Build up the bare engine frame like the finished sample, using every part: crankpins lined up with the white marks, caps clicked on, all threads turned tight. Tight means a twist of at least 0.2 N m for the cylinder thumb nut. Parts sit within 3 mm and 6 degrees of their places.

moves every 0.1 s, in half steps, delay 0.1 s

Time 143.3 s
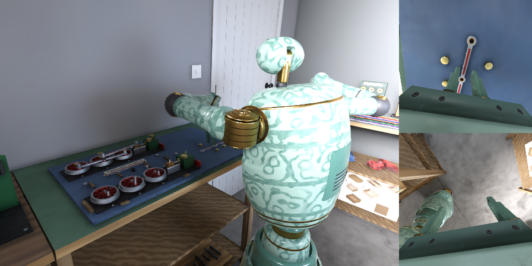C520 R656599571500600502588499548098e696562512 L517619543500600501429499570026e478555481

L501518498
hold
hold
hold
L500500500500500500474
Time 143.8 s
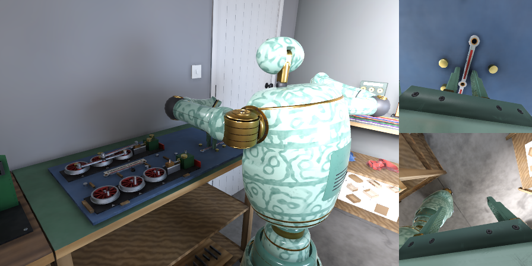C520 R656599571500600502588499548098e696562512 L518624542500600501429499570026e478558481

hold
L500500500
hold
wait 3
L500486500
L497468497
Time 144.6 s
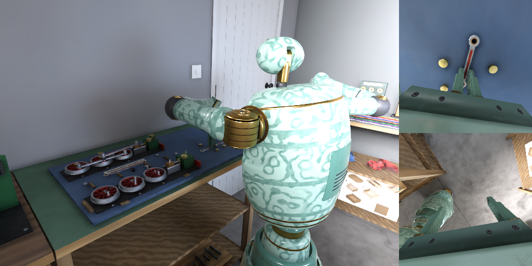C520 R656599571500600502588499548098e696562512 L517624542500600501429499570009e478558481

L488440484
L478418468
L461416448
L447428426e443462425
L432456405498500499500
